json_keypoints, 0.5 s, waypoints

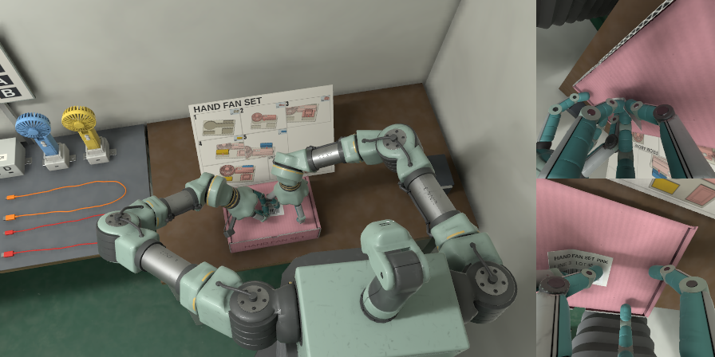R 445 82 897, -1 -8 -100, -19 -98 8, 74, tips 0 -44 147, 39 23 147, -39 23 146. L 431 166 901, 4 -57 -82, 2 82 -57, 0, tips 0 7 145, 5 -3 146, -5 -3 145. Base. Camera -180 218 2299, 46 -5 -89, -10 -99 0
{"right": {"points": [446.2, 91.1, 1016.7, 453.6, 127.5, 893.4, 435.6, 36.0, 900.8], "thumb": [0.0, -44.4, 146.7], "index": [38.7, 22.7, 146.9], "middle": [-38.9, 22.7, 146.3]}, "left": {"points": [426.6, 235.2, 999.1, 431.4, 174.6, 895.2, 430.9, 158.2, 906.6], "thumb": [0.0, 7.1, 145.5], "index": [5.0, -3.5, 145.5], "middle": [-5.0, -3.0, 145.5]}, "base": [0.0, 0.0, 0.000]}

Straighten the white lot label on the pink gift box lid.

{"right": {"points": [446.4, 91.6, 1010.7, 453.7, 127.8, 887.2, 435.5, 35.6, 895.0], "thumb": [0.0, -45.3, 147.1], "index": [38.9, 22.9, 147.0], "middle": [-39.0, 22.9, 146.7]}, "left": {"points": [426.4, 236.7, 998.5, 431.1, 174.9, 895.3, 430.6, 158.7, 906.9], "thumb": [0.0, 4.7, 144.0], "index": [1.5, -1.0, 143.1], "middle": [-1.6, -0.6, 143.0]}, "base": [0.0, 0.1, 0.000]}
